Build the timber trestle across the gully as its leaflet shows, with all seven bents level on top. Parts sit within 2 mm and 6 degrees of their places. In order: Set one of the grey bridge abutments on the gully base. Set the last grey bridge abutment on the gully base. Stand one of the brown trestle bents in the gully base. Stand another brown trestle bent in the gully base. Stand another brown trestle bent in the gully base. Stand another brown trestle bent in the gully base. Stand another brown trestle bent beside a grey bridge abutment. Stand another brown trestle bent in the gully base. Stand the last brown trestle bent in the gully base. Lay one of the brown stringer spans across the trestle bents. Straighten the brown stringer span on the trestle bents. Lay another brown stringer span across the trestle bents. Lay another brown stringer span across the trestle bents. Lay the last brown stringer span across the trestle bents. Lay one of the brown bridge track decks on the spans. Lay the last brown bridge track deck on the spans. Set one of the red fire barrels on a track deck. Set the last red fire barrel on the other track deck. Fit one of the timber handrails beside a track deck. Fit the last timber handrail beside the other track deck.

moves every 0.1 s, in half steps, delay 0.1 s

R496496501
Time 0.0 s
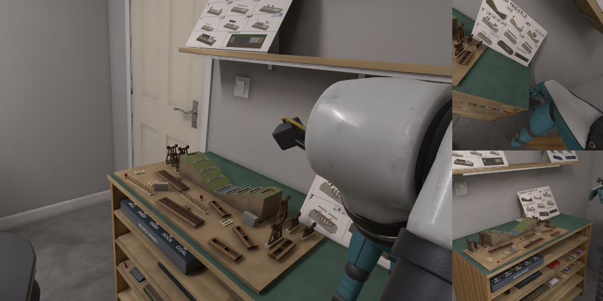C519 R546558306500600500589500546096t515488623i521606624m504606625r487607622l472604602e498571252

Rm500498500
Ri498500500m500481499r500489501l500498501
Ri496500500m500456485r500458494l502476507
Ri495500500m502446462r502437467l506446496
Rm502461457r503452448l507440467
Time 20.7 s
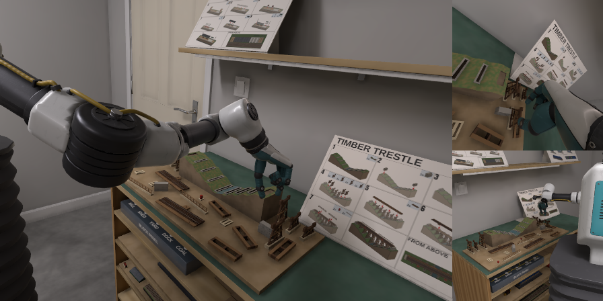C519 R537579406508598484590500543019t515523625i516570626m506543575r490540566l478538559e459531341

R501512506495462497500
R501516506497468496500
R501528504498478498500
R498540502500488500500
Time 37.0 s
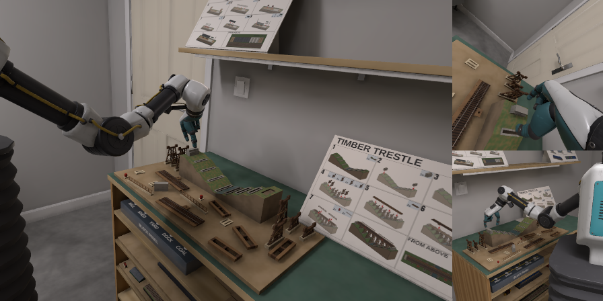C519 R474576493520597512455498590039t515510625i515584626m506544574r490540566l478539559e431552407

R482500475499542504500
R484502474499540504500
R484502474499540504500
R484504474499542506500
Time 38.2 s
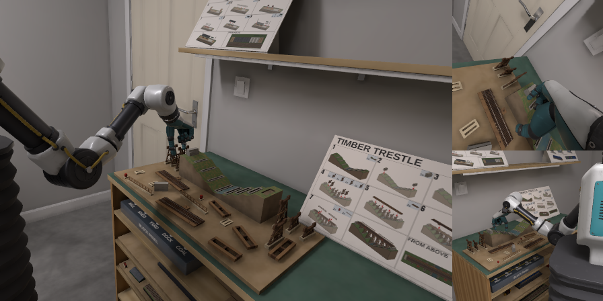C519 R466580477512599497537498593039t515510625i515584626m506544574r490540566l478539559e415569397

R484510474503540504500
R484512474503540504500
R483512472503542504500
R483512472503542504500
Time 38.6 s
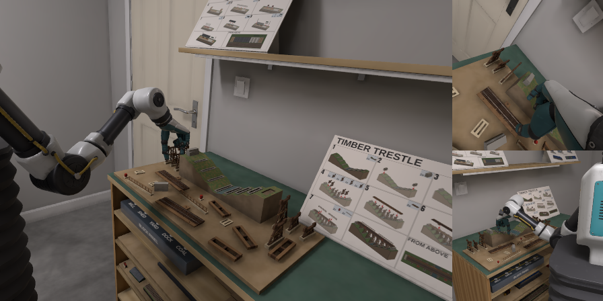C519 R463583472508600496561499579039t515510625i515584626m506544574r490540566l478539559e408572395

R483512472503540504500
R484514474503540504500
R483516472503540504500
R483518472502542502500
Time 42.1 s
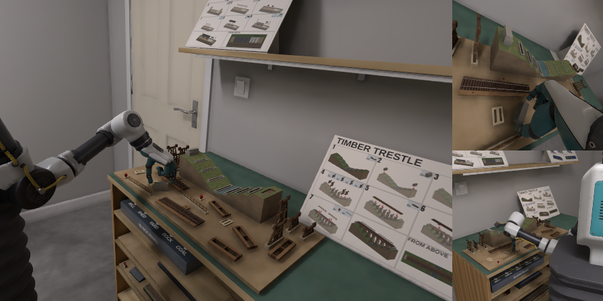C519 R455603458500600500599500514037t515511625i515582626m506544574r490540566l478539559e391578388

hold
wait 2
Rt500504500i500496500
hold
Rt500504500i500495500
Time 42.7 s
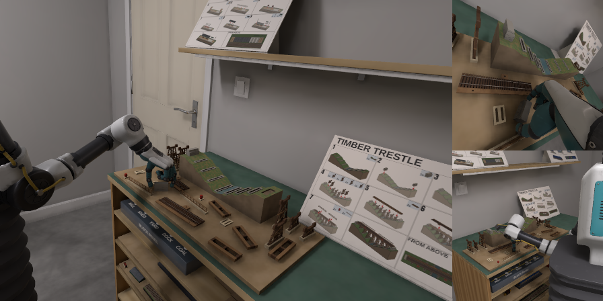C519 R455606458500600500599500514036t515512625i515581626m506544574r490540566l478539559e391578388

Rt500504500i500495500
Rt500504500i500494500
Rt500504500i500494500
Ri500496499
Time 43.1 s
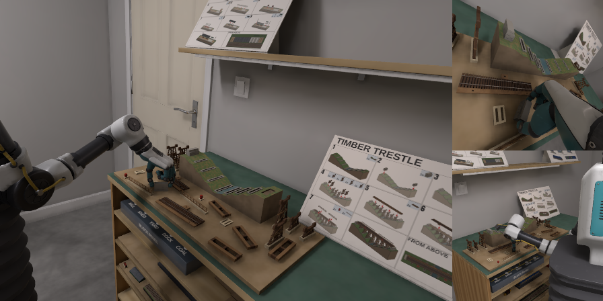C519 R455606458500600500599500514028t515516625i515575626m506544574r490540566l478539559e391578388

Rt501511498i501489498m500500498r500500498l501500498
Rt501519496i502482496m500500497r500500497
Rt502521495i503481495m500500497r500500497l501501497
R498494500t502521496i503478495m500500497r500500497
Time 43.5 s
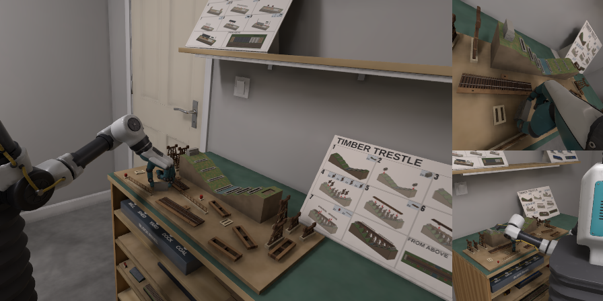C519 R455606458500600500599500514026t515518624i515574625m507544572r490540563l479539558e391578388

R498486500m500500497r500500497l501500498
R498476500m500500497r500500497l500500498
R496470501t501521495m500500497r500500497l500500498
R496464499
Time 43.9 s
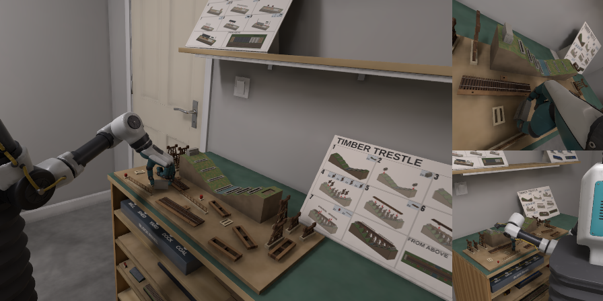C519 R455603458500600500599500514026t515518624i515573626m507544568r490540560l479540555e391578388

R498460498m500500497r500501498l500501498
R498464498
Rm500500497r500501498l500501498
hold
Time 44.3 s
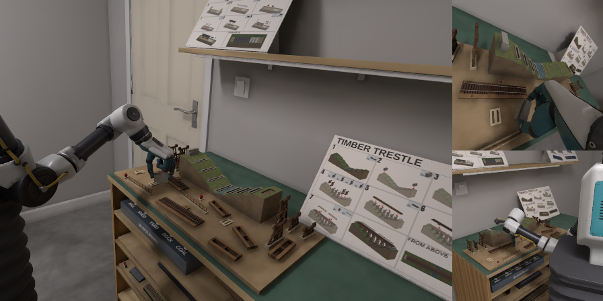C519 R455597458500600500599500514026t515518624i515573626m507544565r490541558l479541552e392577390

hold
R510482496500498500500m500501499r499501499l500501499
R523468492500494500500
R550456484500490498500
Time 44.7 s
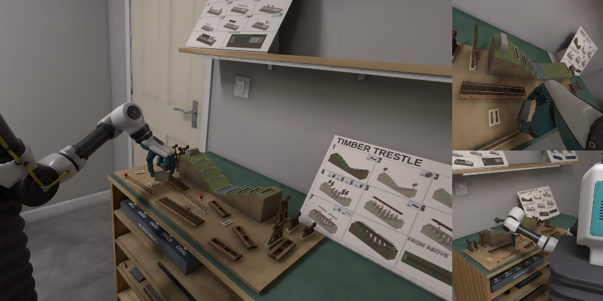C519 R456595458500600500599500514026t515518624i515573626m507545563r490542556l478542551e392577391

R573456474500484500500
R594454469500480500500
R604458465500478500500
R607462462500478498500
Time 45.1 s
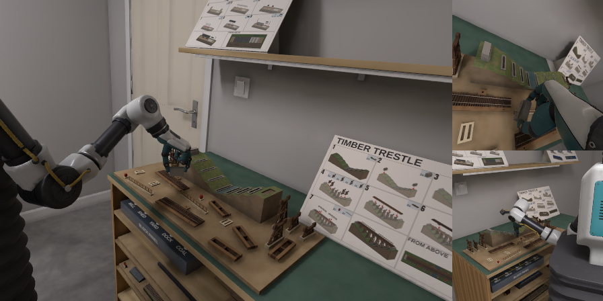C519 R471588453500600500597500525026t515518624i515573626m507545563r490542556l478542551e408576386

R607466462500478498500
R607468462500478500500
R607472462502476500500
R611474462502476500500
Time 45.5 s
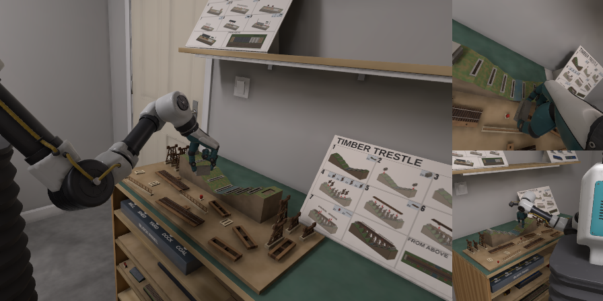C519 R493582446500600499592500539026t515518624i515573626m507545563r490542556l478542551e432567373

R611478462502476500500
R611480462500478498500
R611484462500478498500
R613488461502476498500
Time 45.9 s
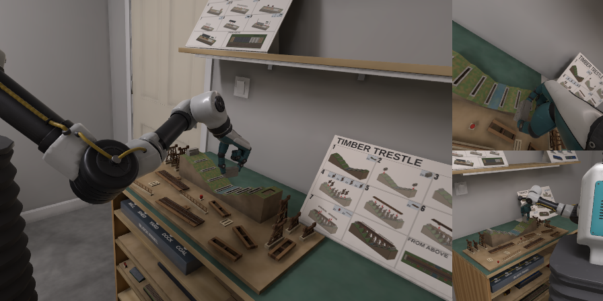C519 R515579439500600499584500554026t515518624i515573626m507545563r490542556l478542551e448553362

R610492464502476498500
R600502466502480498500t502521496r500501500
R585514472500484498500
R554524481500488498500
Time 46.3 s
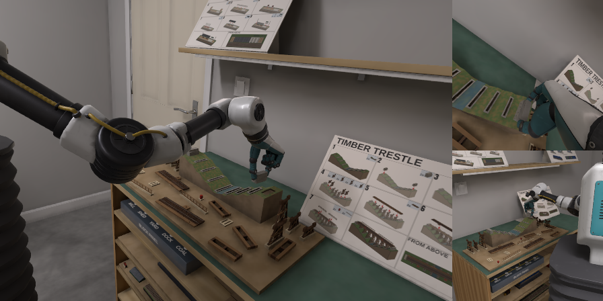C519 R537578432500600500576500565026t515518624i515573626m507545563r490542556l478542551e456543365

R523528492
R504520497
hold
hold
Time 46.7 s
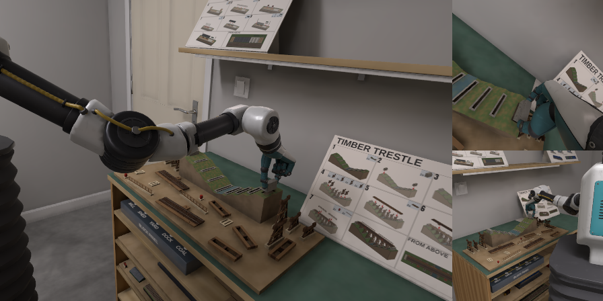C519 R542583431501600500573499568026t515518624i515573626m507545563r490543556l478542551e457541371

hold
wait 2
R494496499
hold
hold
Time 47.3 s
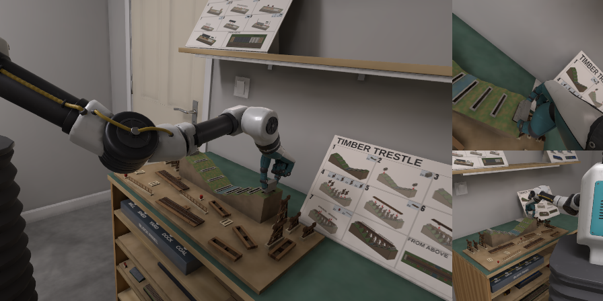C519 R542583431501600500573499568026t515518624i515573626m507545563r490543556l478542551e456541371

hold
hold
hold
Rt503522495
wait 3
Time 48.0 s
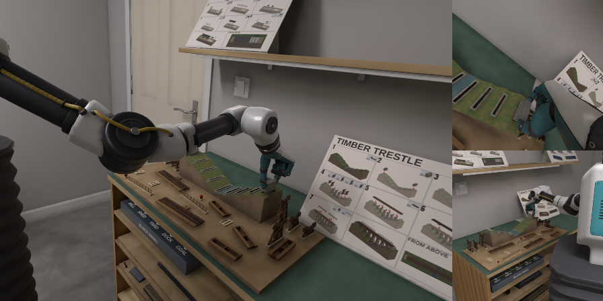C519 R542583431501600500573499568026t516518624i515573626m507545563r490543556l478542551e456541370

R498500500
R498502500
R498504500
R498502498
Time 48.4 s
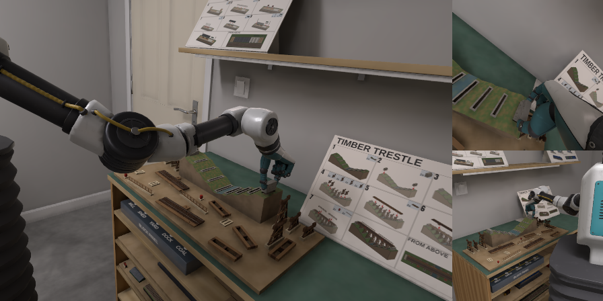C519 R542584431501600500573499568026t516518624i515573626m507545563r490543556l478542551e456541371

R496502499
R496500499
R496500499
R496502499
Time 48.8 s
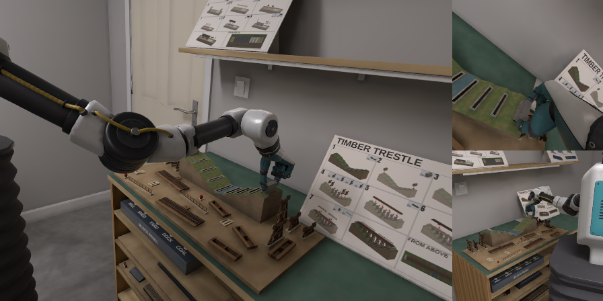C519 R542585431501600500573499568026t516518624i515573626m507545563r490543556l478542551e456542371

R496504499
R496506499
R496496499t501521496
hold
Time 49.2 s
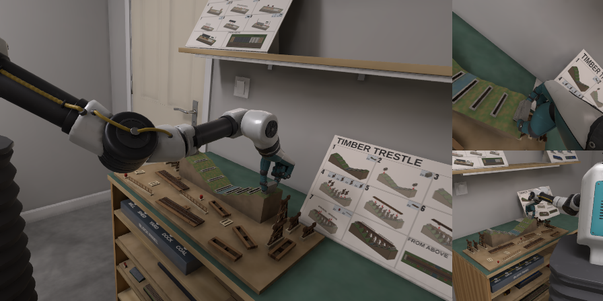C519 R542585431501600500573499568026t516518624i515573626m507545563r490543556l478542551e456542372

hold
hold
hold
hold
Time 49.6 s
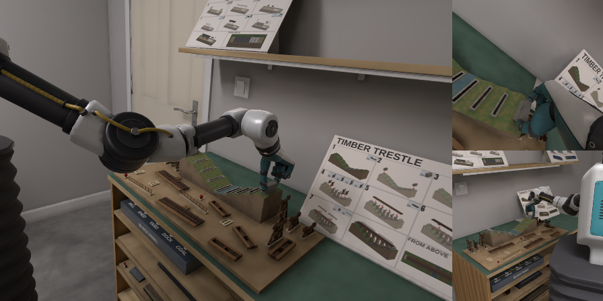C519 R542585431501600500573499568026t515518624i515573626m507545563r490543556l478542551e456542372

R496492499
R496488499
R496488499
hold
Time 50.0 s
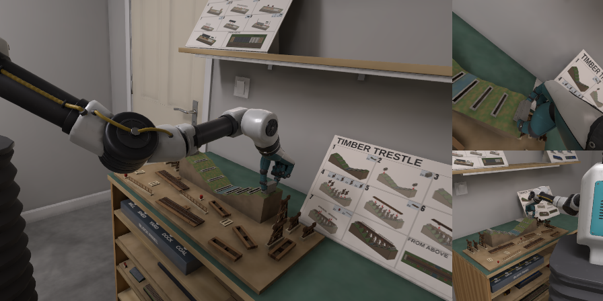C519 R542584431501600500573499568026t515518624i515573626m507545563r490543556l478542551e456542371

hold
hold
R498494498
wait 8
R496496499500498500500
R496496499500496500500
R496496499500496500500
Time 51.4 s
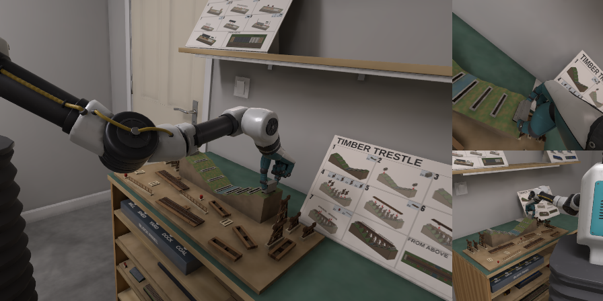C519 R542584431501600500573499569026t515518624i515573626m507545563r490543556l478542551e456541371

hold
R498498498
R498500498
R496500499
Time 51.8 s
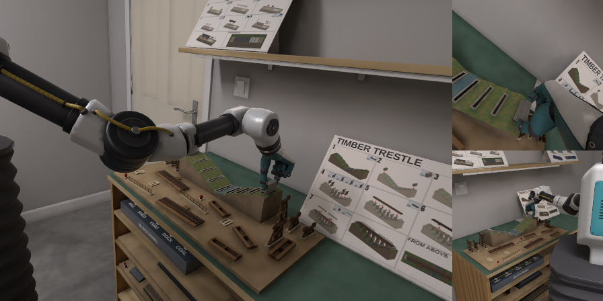C519 R542584431501600500571499570026t515518624i515573626m507545563r490543556l478542551e456541371

R496500499
R496500499
R496500499
R496502499
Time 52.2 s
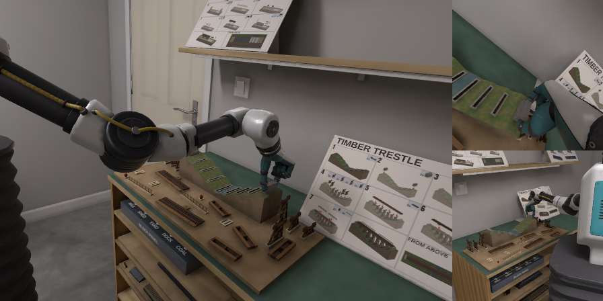C519 R542585431501600500571499570026t515518624i515573626m507545563r490543556l478542551e456541372

R496504499
hold
R496498499
hold
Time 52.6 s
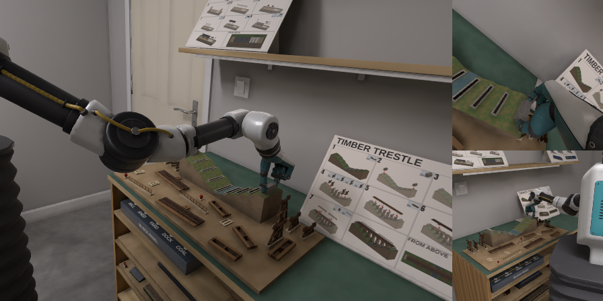C519 R542586431501600500571499570026t515518624i515573626m507545563r490543556l478542551e456541372

hold
Rt500511498i501489498
Rt500499500i500499500
Rt500498500i500502500
Rt500496500i500504500
Rt500493500i500508500m500499503r500499502l500499501
Rt500495500i500507500m500499507r500497503l501497503
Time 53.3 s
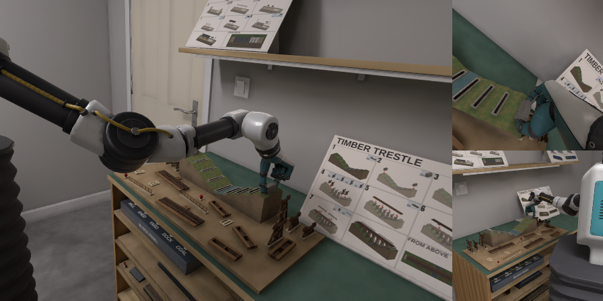C519 R542587431501600500571500570032t515514624i515577626m507545563r490543556l478542551e456542372

Rt500498500i500504500m500498507r500498506l500499504
Rt500501500m500500506r500499504l500500504
Rm500500505r500500503l501499504
Rr500500502l501499504
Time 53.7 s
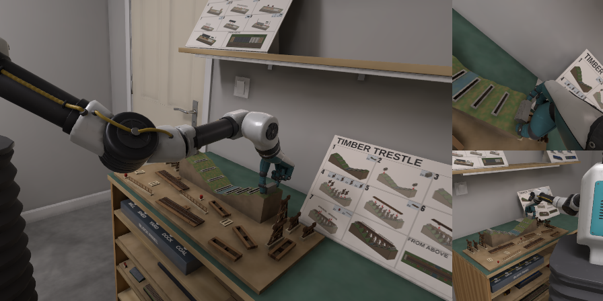C519 R542587431501600500571499570037t515511624i515582626m507544571r490540562l478540555e456542372

R498494498r500500502l501499503
Rr500500502l500500502
R496486499r500500502
R496470499r500500502
R493456495t500494500i500506500
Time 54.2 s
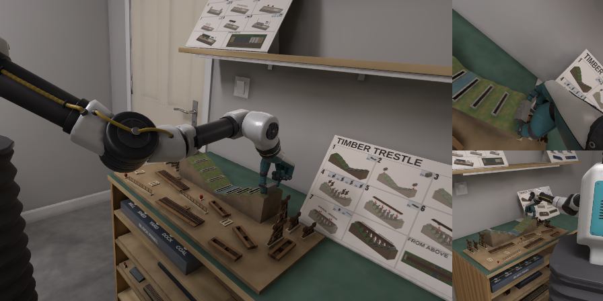C519 R542586431501600500571499570037t515512624i515582626m507544574r490540565l478539559e456541372

R489450492500498500500
R484462486500496500500
R483482484500496500500
R484498486500496500500
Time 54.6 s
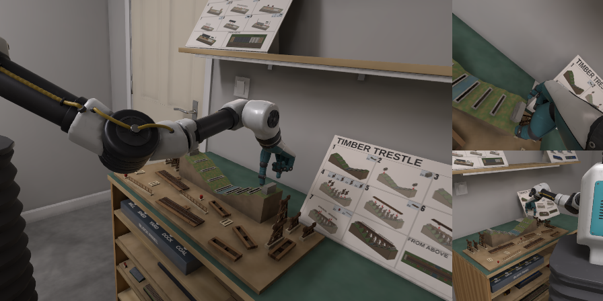C519 R541578430501600500571499571045t515506624i515588626m507544574r490540566l478539559e458540367

hold
hold
hold
hold
B501493500
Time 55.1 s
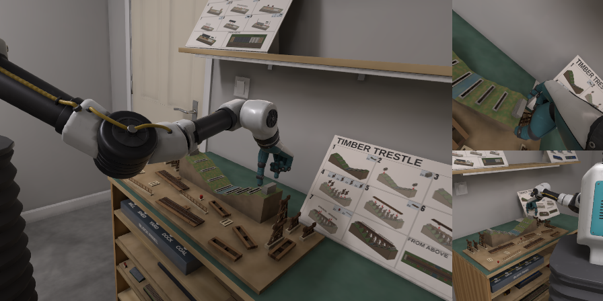C519 R539579428501600500569499572045t515506624i515588626m507544574r490540566l478539559e458540363

B503481500
B505470500
B506466500
B505468500
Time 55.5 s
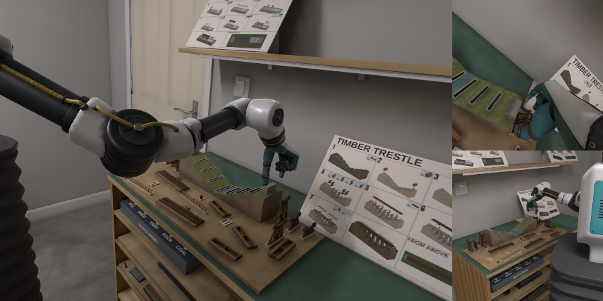C519 R545578427502600500569499572045t515506624i515588626m507544574r490540566l478539559e465539362

B504477500
B502489500
hold
hold
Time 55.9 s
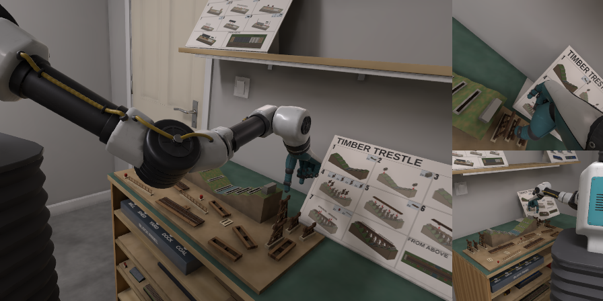C519 R558580425500600500569500572045t515506624i515588626m507544574r490540566l478539559e475540359

hold
hold
hold
hold
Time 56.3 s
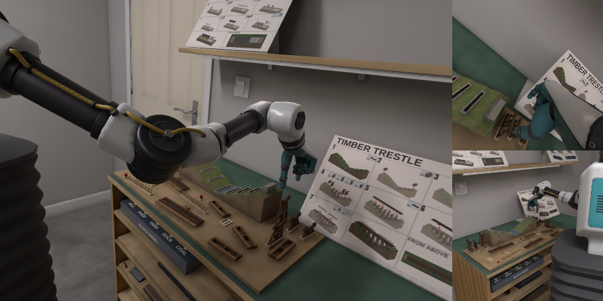C519 R555578425501600500569499572045t515506624i515588626m507544574r490540566l478539559e474540360

hold
hold
R489492494500498500500
R486494486500496500500
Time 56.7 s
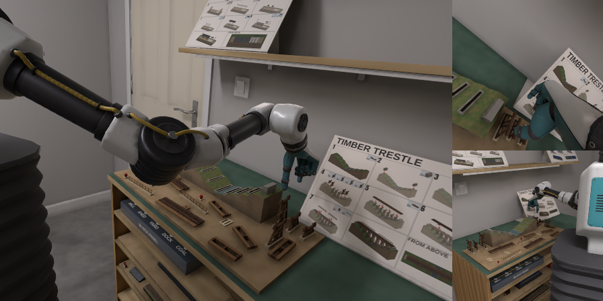C519 R556579425501600500569499572045t515506624i515588626m507544574r490540566l478539559e475540360

R480506479500494500500
R476518480500494502500
R481524485
R489522492
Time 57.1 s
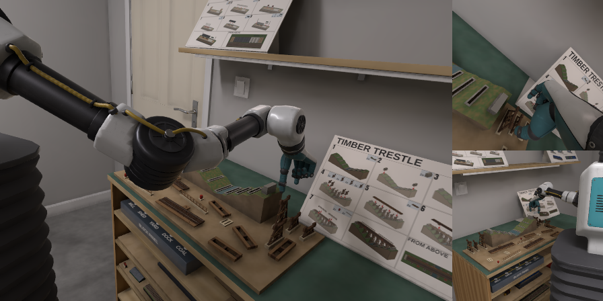C519 R553580422501600500567500574045t515506624i515588626m507544574r490540566l478539559e475538352

R496512499
R496504501
hold
hold
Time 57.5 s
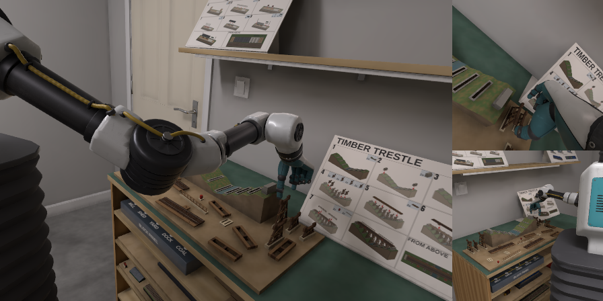C519 R552584421500600500567500575045t515506624i515588626m507544574r490540566l478539559e474539351

hold
R498496498
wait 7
R496508499t500503500i500499500
R494522499t500508500i500494500m500500499r500500499l501500499
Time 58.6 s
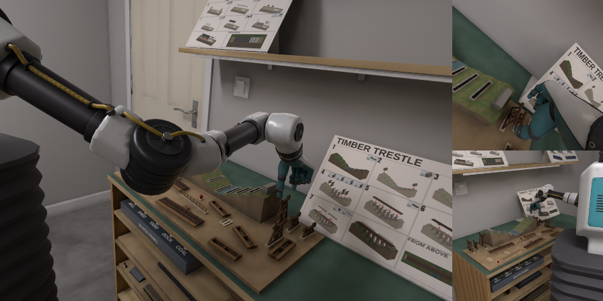C519 R552584421500600500567500575045t515506624i515588626m507544574r490540566l478539559e474539351

R494530499t500503500i500499500m499500500r500501500l501500500
R494526499t500498500m500500501r500500501
R496514499m500500501r500500501l500500501
hold
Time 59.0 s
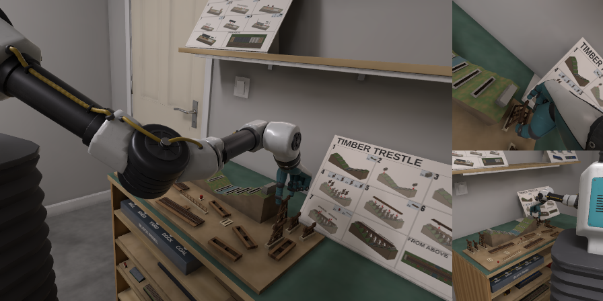C519 R552590421500600500567500575041t515509624i515586626m506543574r490540566l479539559e473542352

hold
Rt500504500i500497500
R496496501
Rt500504500i500497500
Rt500504500i500496500
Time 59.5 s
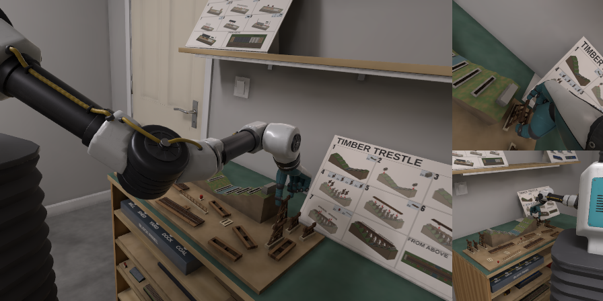C519 R552590421500600500567500575038t515511624i515584626m506544574r490540566l479539560e473542352

hold
Rt500503500i500496500
Rt500498500i500495500
Rt500503500m500500499r500500499l500500499
Rt501510499i501491499m500500497r500500497l500500497
Rt501516498i501488498
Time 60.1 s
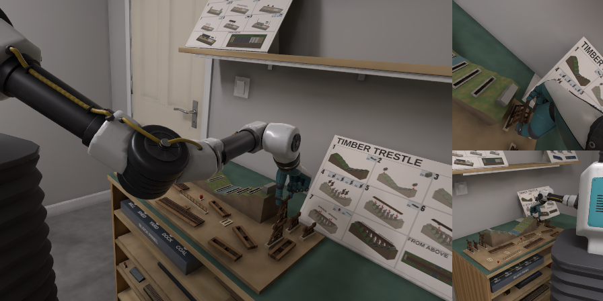C519 R552590421500600500567500575034t515512625i515579626m506544574r490540566l479539559e473542352

R498494498m500500497r500500497l501500497
R498486498t501517498i502485498m500500497r500500497
R498474498t501516498m500500497r500500497l501501498
R496460501m500500497r500500497l500500498
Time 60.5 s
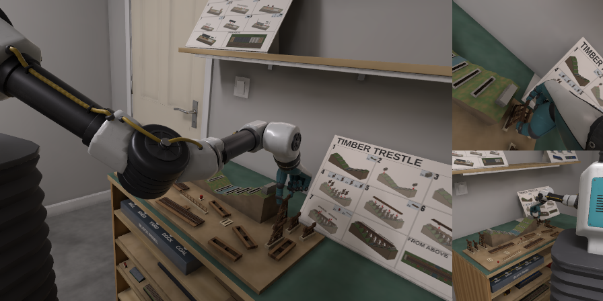C519 R552589421500600500567500574032t515514624i515579625m506544570r490540562l479539556e473542352

R496454501
R496466499m500500497r500501497l500500498
hold
Rm500500497l500501498
